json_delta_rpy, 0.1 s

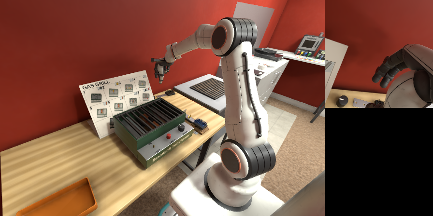R 772 -280 973, 15 -7 -99, 88 -44 17, 47, tips 21 32 177, 34 101 178, 9 100 177, -14 57 94, -30 55 84. Base. Camera 37 399 1401, 58 -58 -57, -67 -74 7

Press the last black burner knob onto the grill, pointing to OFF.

{"arm": {"position": {"x": 8.1, "y": 0.6, "z": -18.2}, "rotation": {"roll": 3.4, "pitch": 0.7, "yaw": -1.2}}}
